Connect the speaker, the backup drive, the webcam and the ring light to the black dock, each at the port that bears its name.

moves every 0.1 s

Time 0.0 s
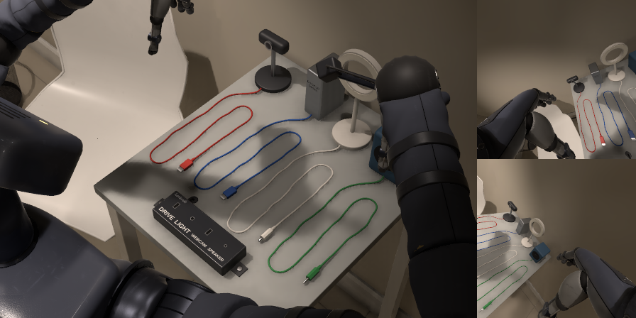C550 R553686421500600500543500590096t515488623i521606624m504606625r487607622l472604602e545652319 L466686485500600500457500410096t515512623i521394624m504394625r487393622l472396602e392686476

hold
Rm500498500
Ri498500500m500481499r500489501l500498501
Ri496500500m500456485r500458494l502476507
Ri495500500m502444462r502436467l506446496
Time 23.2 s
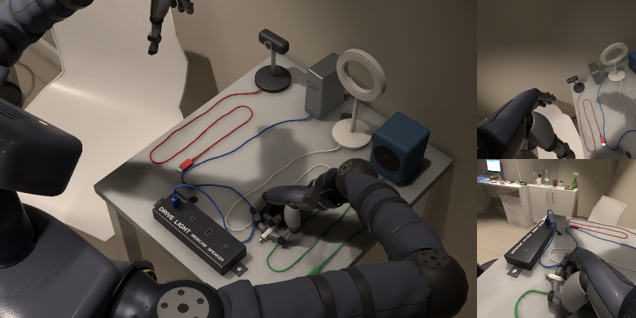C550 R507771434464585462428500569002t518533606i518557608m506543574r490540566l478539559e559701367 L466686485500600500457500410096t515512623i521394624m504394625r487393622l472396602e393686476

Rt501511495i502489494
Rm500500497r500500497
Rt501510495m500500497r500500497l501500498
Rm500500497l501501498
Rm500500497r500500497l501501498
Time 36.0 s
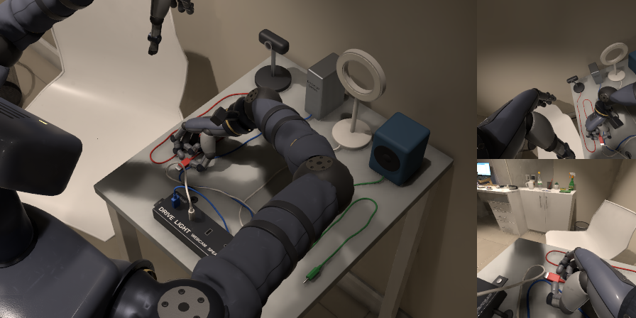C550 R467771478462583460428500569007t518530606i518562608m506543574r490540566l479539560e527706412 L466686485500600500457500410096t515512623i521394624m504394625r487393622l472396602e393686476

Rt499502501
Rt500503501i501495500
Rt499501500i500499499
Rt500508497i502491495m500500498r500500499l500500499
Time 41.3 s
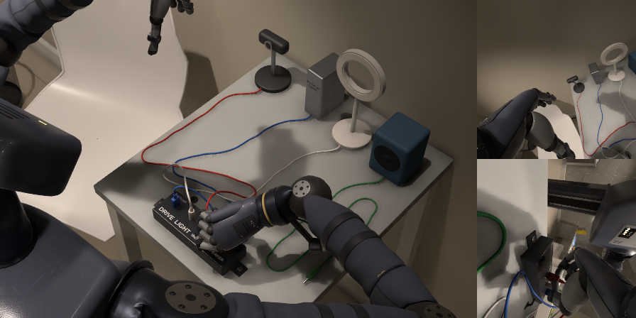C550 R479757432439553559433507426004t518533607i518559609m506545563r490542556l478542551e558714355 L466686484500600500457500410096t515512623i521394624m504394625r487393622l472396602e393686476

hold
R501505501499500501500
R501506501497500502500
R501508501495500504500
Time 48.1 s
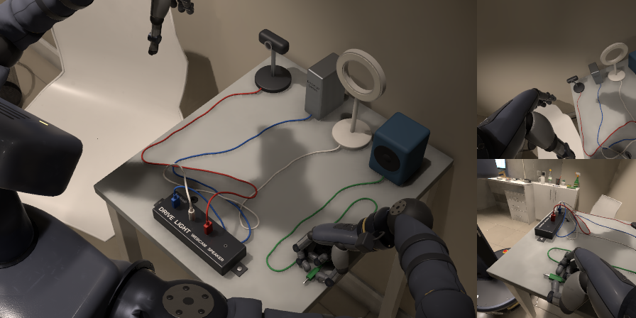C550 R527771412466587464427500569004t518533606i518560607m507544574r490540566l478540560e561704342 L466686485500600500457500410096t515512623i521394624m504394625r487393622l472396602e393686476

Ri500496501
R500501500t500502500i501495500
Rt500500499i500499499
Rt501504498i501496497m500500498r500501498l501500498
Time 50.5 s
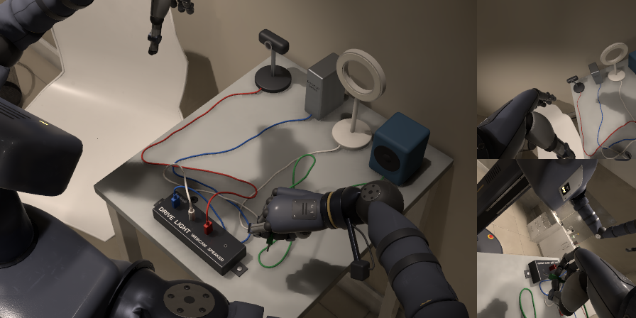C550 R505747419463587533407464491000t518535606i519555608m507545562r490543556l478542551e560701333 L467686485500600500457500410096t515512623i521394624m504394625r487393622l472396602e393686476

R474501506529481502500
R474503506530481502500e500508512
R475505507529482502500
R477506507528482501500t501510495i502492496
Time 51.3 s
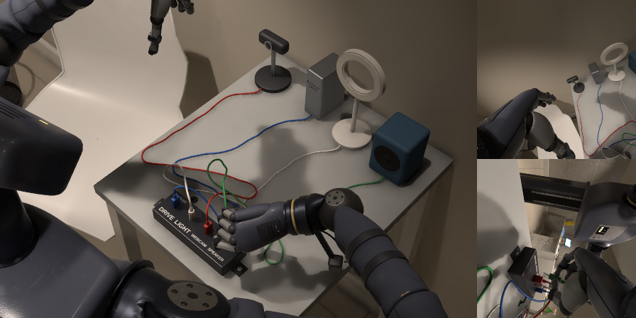C550 R487749425436547561428493431000t518535606i519555608m507545562r490543556l478542551e559711343 L467686485500600500457500410096t515512623i521394624m504394625r487393622l472396602e393686476

R497503501505497500500
hold
hold
R500500500500500500500
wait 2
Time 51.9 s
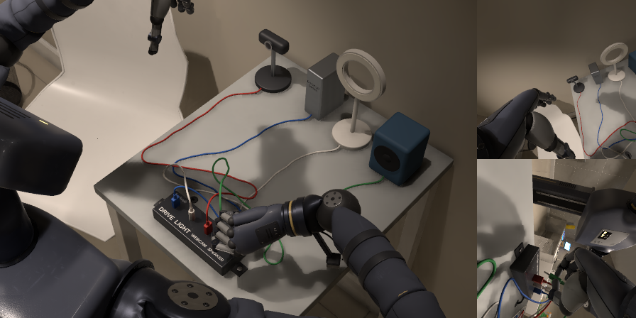C550 R486750425434544561430496428000t518535606i519555608m507545562r490543556l478542551e559712343 L467686485500600500457500410096t515512623i521394624m504394625r487393622l472396602e393686476

R499501499501500499500
R499503499502500498500
R498506500503500497500
R498509500504500496500
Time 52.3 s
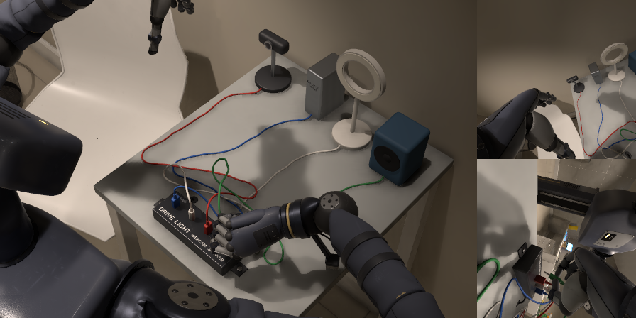C550 R485752425436544563430501428000t518535606i519555608m507545562r490543556l478542551e559712343 L467686485500600500457500410096t515512623i521394624m504394625r487393622l472396602e393686476

R498512500504500496500
R499513499503500497500
R501511498
R503509497501500499500
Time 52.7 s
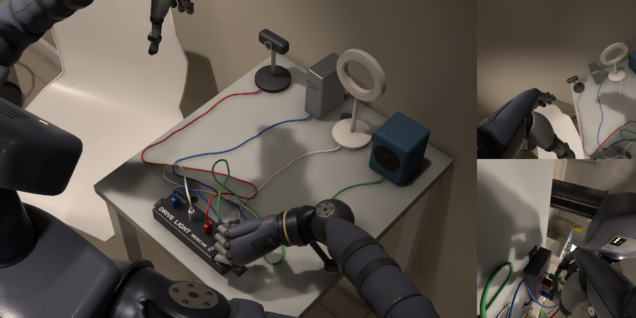C550 R485757425437544564431506428000t518535606i519555608m507545562r490543556l478542551e559713343 L467686485500600500457500410096t515512623i521394624m504394625r487393622l472396602e393686476

R503506496
R503504497t501506497i501495497
Rt502507497i502494496
Rt502508496i502492495
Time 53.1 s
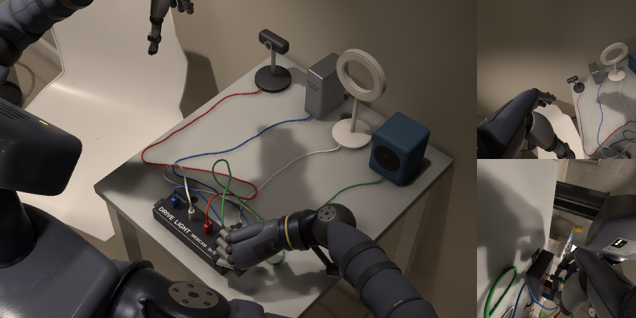C550 R486758424437544565431507428000t517535606i519556608m507545562r490543556l478542551e559713341 L466686485500600500457500410096t515512623i521394624m504394625r487393622l472396602e393686476

Rt502509496i502491495
Rt502510495i501490494
Ri501489493
hold
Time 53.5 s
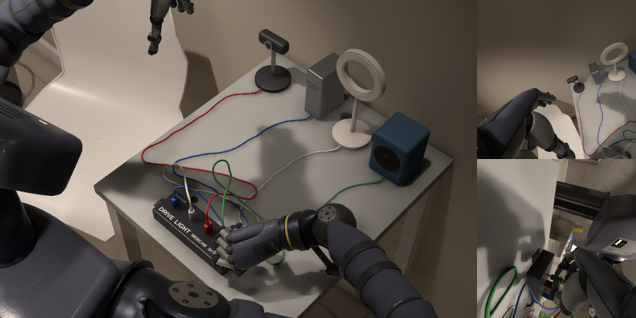C550 R486758424438544565431507428000t517535606i518556608m507545562r490543556l478542551e559713341 L466686485500600500457500410096t515512623i521394624m504394625r487393622l472396602e393686476

hold
R501501499498500501500t503513493i503487491
R501502500497500502500t504520488i505481486m500500501
R501505500494500503500t504521486i505479484
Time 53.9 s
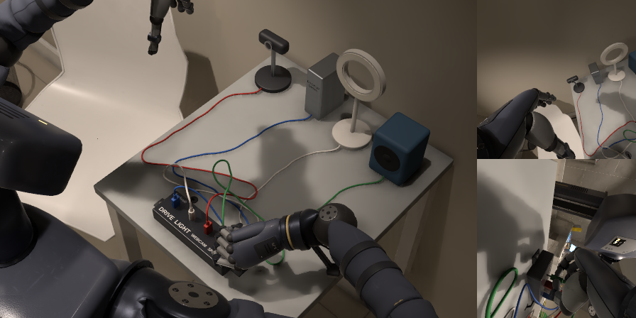C550 R486758424437544563431503428000t516536606i518556608m507545563r490543556l478542551e559713342 L466686485500600500457500410096t515512623i521394624m504394625r487393622l472396602e393686476

R501507500491500504500t505522486
R501508500490499504500
R502509500491499504500m500500499
R501511500493500504500
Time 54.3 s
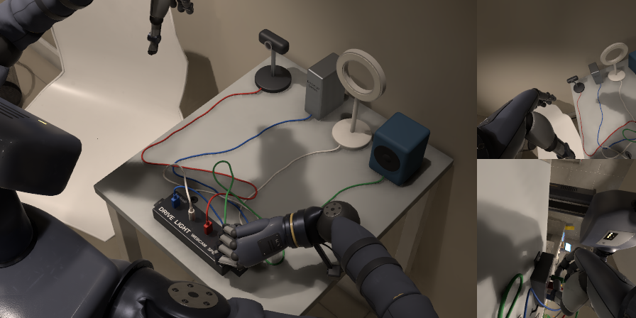C550 R487760424433548557431490428000t515536606i518556608m507545563r490543556l478542551e558715345 L466686485500600500457500410096t515512623i521394624m504394625r487393622l472396602e393686476

R501512499494500503500
R501509499
R500509499t506522485
R500509499500501499500
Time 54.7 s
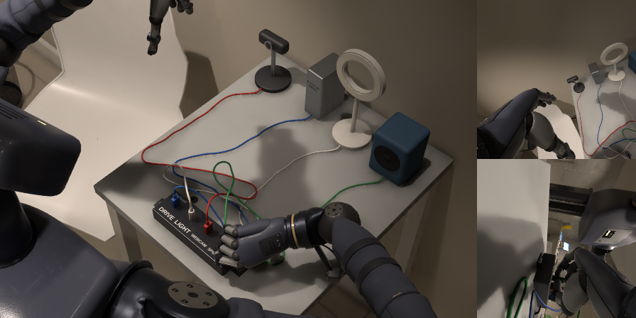C550 R487761424432548556432487428000t514536606i518556609m507545562r490543556l478542551e558716346 L466686484500600500457500410096t515512623i521394624m504394625r487393622l472396602e393686476

R500508499503501498500
R500506499504500497500
R500504499504500498500
hold
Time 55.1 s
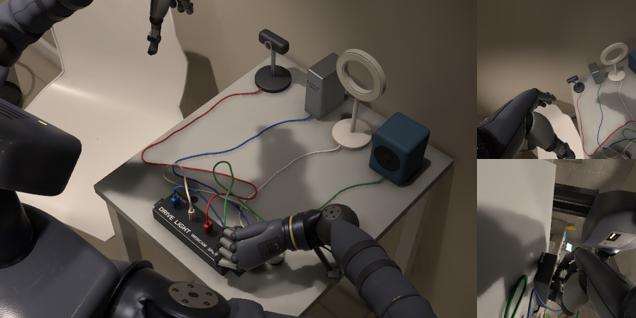C550 R486761424434547559431493428000t514536606i518556609m507545562r490543556l478542551e558716345 L466686485500600500457500410096t515512623i521394624m504394625r487393622l472396602e393686476

R501504499501500500500
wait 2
R500502500t504512494i503488493
R500501500500500500500t500500499i500499500
R500500500t500498500i500501500
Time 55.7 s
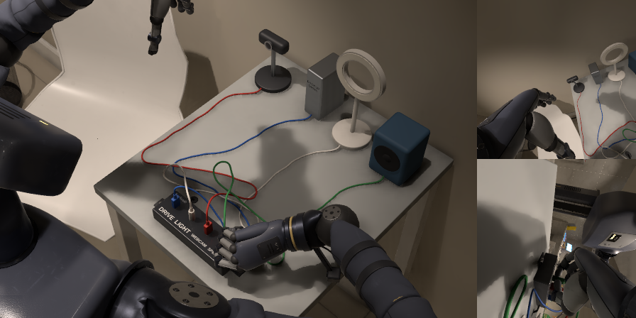C550 R487761424434547559431494428000t513535606i518556609m507545562r490543556l478542551e558716345 L467686485500600500457500410096t515512623i521394624m504394625r487393622l472396602e393686476

Rt500497500i500503500
R500499499t500496500i499505500
R502498497t501493501i499509499m500499503r500499502l500499501
R508494492t502491501i499511499m500499506r501497503l501497503
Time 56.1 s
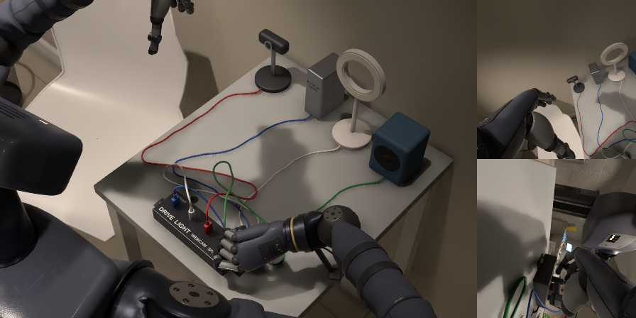C550 R487761423434547559431494428009t514529606i518563608m507544564r490542557l478541551e558715344 L467686485500600500457500410096t515512623i521394624m504394625r487393622l472396602e393686476

R514489487i499508499m500500507r500498506l500499504
R520479482t502497500m500500506r500499504l500499503
R522469479m500500506r500500503l500501504
R519457482r500500502l501499504
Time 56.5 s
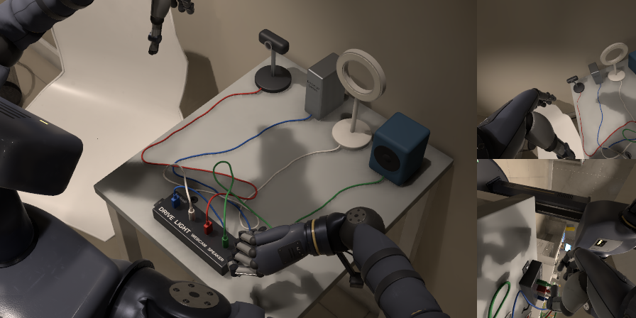C550 R496750415434547559431494428017t516525607i517569608m507544572r490540562l478540556e559708334 L467686485500600500457500410096t515512623i521394624m504394625r487393622l472396602e393686476

R514450486t501500500r500500502l501499504
R518453482r500500502
R525461476r500500502
R527473474r500500502
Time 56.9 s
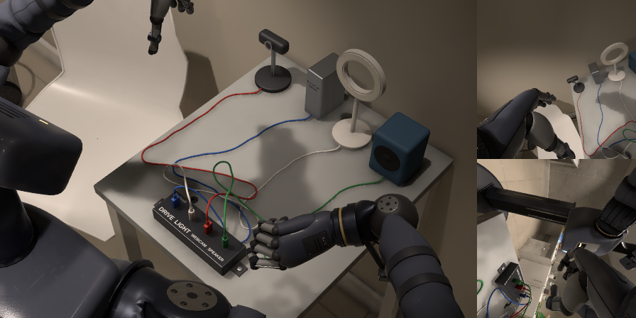C550 R505731406435547559431494428017t517525607i517569608m507544574r490540565l479539559e558697322 L466686485500600500457500410096t515512623i521394624m504394625r487393622l472396602e393686476

R525484477
R518492484
R510496491
R505498496
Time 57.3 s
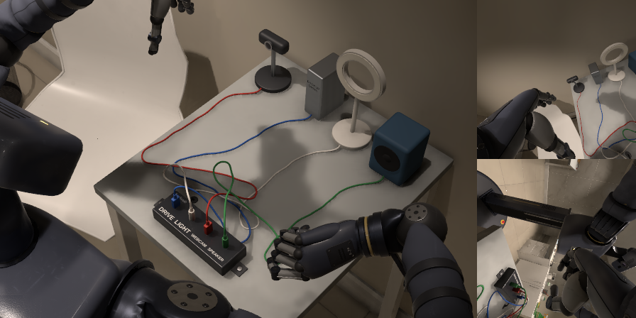C550 R511728400434547559431494428017t517525607i517569608m507544574r490540565l479539559e555692315 L467686485500600500457500410096t515512623i521394624m504394625r487393622l472396602e393686476

hold
hold
R500501500
hold
hold
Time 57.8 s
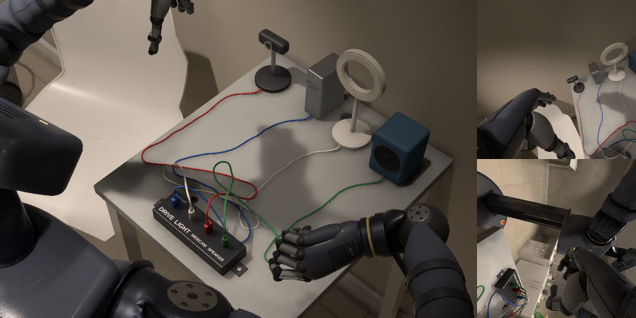C550 R512728400434547559431494428017t517525607i517569608m507544574r490540566l479539559e555692315 L467686485500600500457500410096t515512623i521394624m504394625r487393622l472396602e393686476

hold
hold
hold
hold
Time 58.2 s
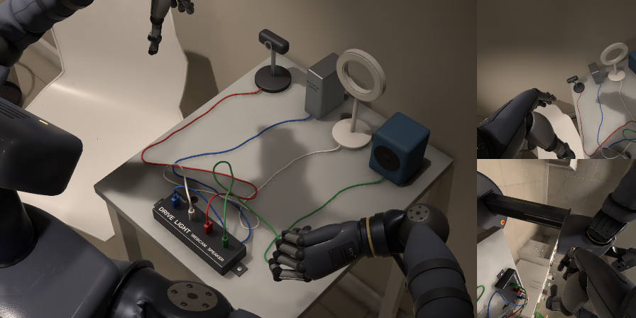C550 R512728400434547559431494428017t517525607i517569608m507544574r490540566l479539559e555692315 L467686485500600500457500410096t515512623i521394624m504394625r487393622l472396602e393686476

hold
hold
hold
hold
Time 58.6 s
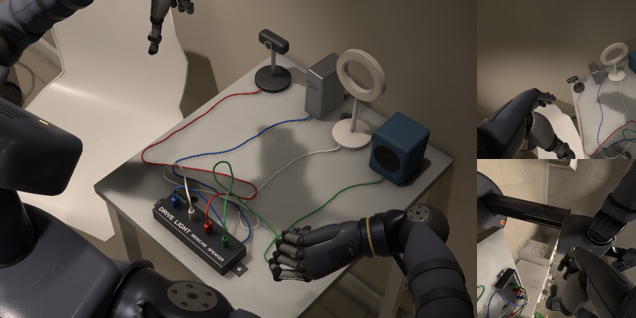C550 R512728400434547559431494428017t517525607i517569608m507544574r490540566l479539559e555692315 L467686485500600500457500410096t515512623i521394624m504394625r487393622l472396602e393686476

done
